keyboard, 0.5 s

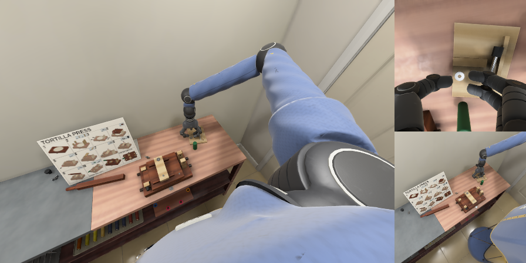R -49 798 645, 1 100 -1, 98 0 18, 29, tips 0 -26 159, 15 25 160, -15 25 160. Base. Head -30 49. Camera 1707, 0 76 66, 100 0 0

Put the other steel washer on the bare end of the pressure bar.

> a1 f17 s2 x1
